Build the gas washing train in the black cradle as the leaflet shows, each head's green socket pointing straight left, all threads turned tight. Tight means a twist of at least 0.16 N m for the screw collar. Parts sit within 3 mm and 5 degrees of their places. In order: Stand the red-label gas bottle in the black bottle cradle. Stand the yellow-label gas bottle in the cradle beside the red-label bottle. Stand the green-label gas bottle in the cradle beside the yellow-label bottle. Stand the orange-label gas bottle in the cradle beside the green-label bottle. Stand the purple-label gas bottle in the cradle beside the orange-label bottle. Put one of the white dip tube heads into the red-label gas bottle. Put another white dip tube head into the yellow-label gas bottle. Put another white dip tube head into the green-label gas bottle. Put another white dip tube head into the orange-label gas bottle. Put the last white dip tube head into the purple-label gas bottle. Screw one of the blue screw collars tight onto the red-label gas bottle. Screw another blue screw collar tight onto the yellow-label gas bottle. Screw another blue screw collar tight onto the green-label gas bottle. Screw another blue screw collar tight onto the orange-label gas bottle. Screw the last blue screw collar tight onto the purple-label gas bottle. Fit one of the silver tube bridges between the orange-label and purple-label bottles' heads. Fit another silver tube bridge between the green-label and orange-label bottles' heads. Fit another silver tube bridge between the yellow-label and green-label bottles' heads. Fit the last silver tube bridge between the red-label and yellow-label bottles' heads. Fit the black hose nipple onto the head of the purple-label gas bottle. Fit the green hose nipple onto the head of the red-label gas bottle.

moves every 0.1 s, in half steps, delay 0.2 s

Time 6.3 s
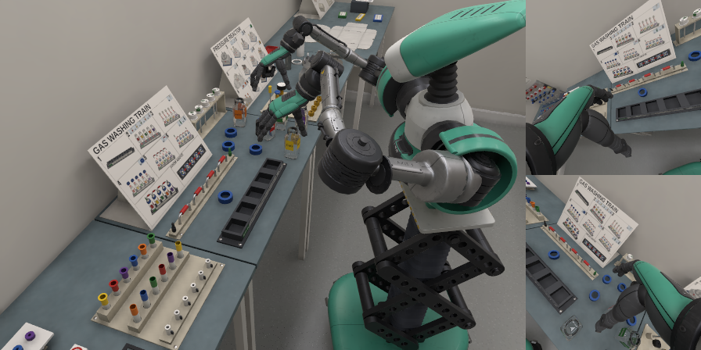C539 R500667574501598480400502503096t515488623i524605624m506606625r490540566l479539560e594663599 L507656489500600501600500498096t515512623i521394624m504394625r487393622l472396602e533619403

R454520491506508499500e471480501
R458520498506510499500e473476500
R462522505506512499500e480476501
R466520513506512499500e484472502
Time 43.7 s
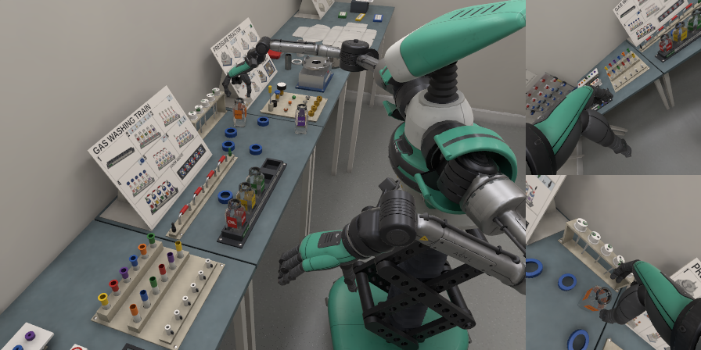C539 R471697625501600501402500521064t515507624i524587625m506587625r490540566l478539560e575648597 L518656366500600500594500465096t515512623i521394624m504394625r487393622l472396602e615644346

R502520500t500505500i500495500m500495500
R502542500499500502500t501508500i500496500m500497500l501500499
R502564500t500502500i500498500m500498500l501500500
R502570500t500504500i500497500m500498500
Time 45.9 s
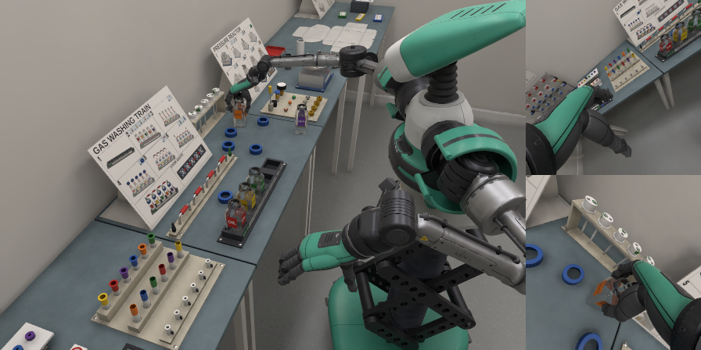C539 R471714624500600500402500521044t515517625i524576625m506577625r490540562l479540556e575653596 L518656366500600500594500465096t515512623i521394624m504394625r487393622l472396602e615644346

hold
R500484500r500501497l500500498
R501460498
R506446476500502500500
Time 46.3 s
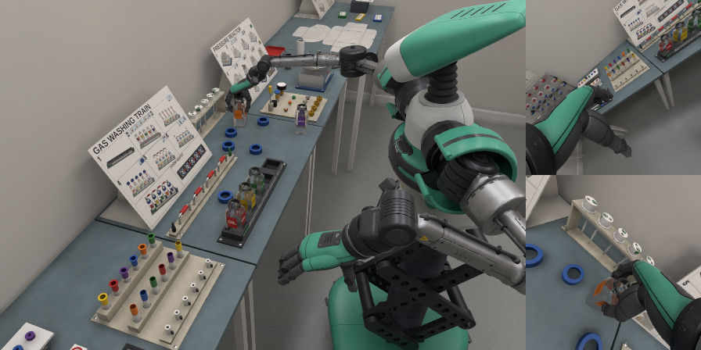C539 R471713624500600500402500521044t516517624i524576625m506577625r490540558l479540553e575653596 L518656366500600500594500465096t515512623i521394624m504394625r487393622l472396602e615644346

R516454438500504500500r499501499l500501499
R522472404500504500500
R525484391500504500500
R524490387500504500500i498484497r500502499l500501499
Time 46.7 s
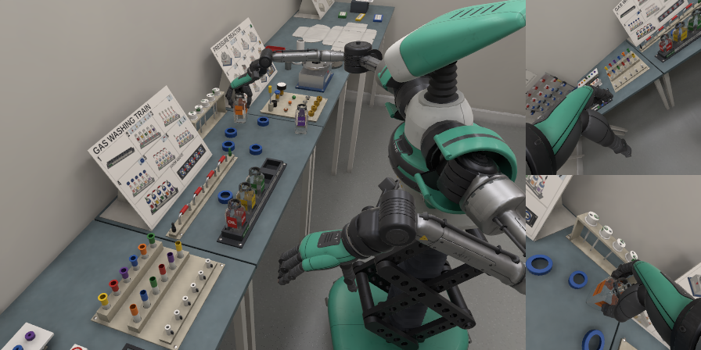C539 R474705614499600500403499523044t516517624i524576625m506577625r490541557l478541552e581649599 L518656366500600500594500465096t515512623i521394624m504394625r487393622l472396602e615644346

R526492389500504498500
R526492389500504498500
R526492389500504498500
R526492387500504500500
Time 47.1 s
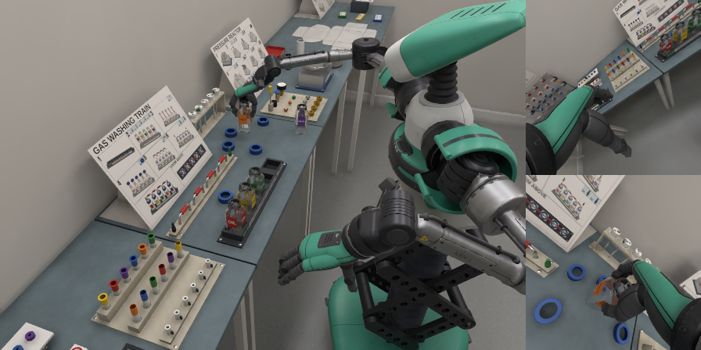C539 R479703592500600501403499526044t516517624i524576625m506577625r490543556l478542551e587648600 L518656366500600500594500465096t515512623i521394624m504394625r487393622l472396602e615644346

R524494387498504500500e487498497
R524494387498506499500
R524492387
R526492387500504498500
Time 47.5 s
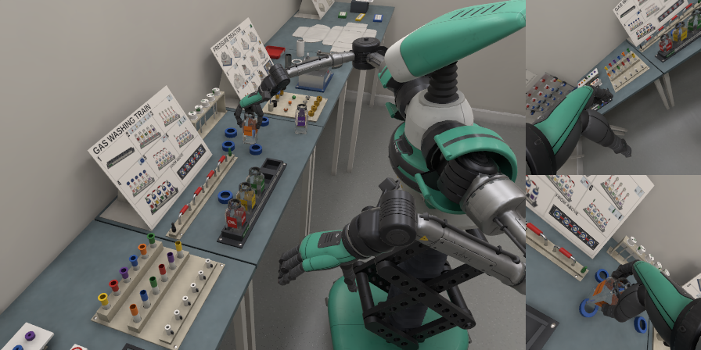C539 R484702569499600500404499529044t516517624i524576625m506577625r490543556l478542551e585648600 L518656366500600500594500465096t515512623i521394624m504394625r487393622l472396602e615644346

R526492387500504500500
R526492387500504500500
R526492387500504498500
R526494389500504498500e434514467
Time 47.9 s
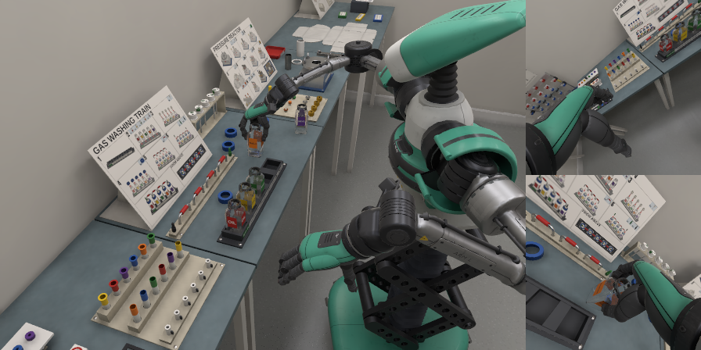C539 R490701546499600500405499532044t516517624i524576625m506577625r490543556l478542551e576651597 L518656366500600500594500465096t515512623i521394624m504394625r487393622l472396602e615644346

R525496391500504498500e431512461 Le498504500
R520506415500504500500
R511526454
R505530486
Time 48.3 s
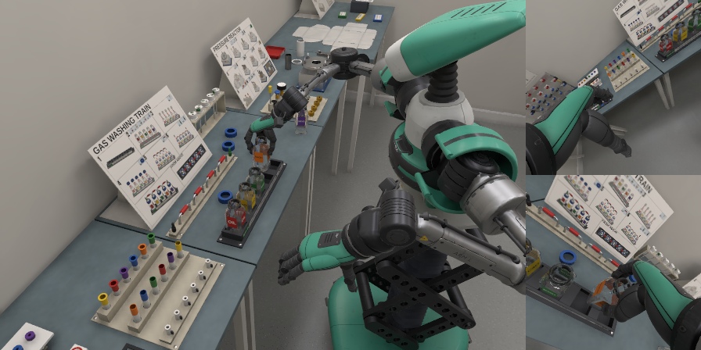C539 R494700525500600500406500535044t516517624i524576625m506577625r490543556l478542551e563654590 L518656366500600500594500465096t515512623i521394624m504394625r487393622l472396602e614644346

hold
R500502502
hold
hold
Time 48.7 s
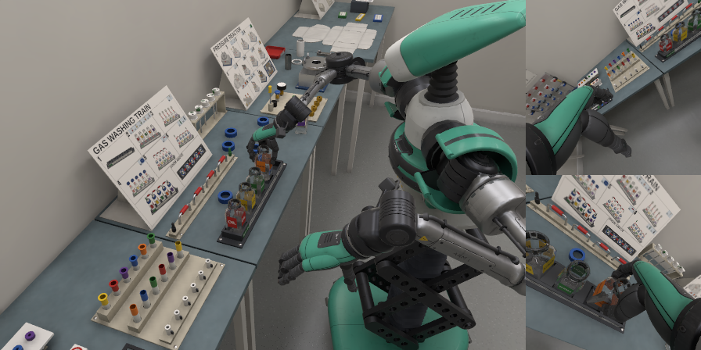C539 R495704524500600500407500535044t516517624i524576625m506577625r490543556l478542551e562656589 L518656366500600500594500465096t515512623i521394624m504394625r487393622l472396602e614644346

hold
hold
R500510502
R500522502498502500500
R500530502
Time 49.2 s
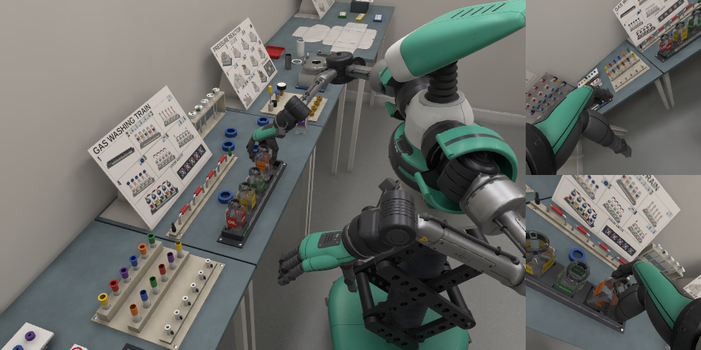C539 R495704524500600500406500535044t516517624i524576625m506577625r490543556l478542551e563656589 L518656366500600500594500465096t515512623i521394624m504394625r487393622l472396602e614644346

R500530500
R500528500
R500524500t501522495i499488498m500489497
R500514500t500508499i500496499m500496499
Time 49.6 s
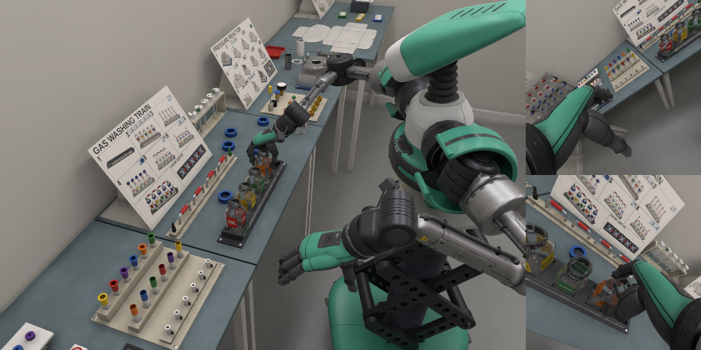C539 R495710524500600499407500536044t516517624i524576625m506576625r490543556l478542551e563658589 L518656366500600500594500465096t515512623i521394624m504394625r487393622l472396602e614644346

Rt500499500i500501500m500501500
Ri500502500m500502500
Rt500499500i500502500m500502500
Rt500499500i500503500m500502500
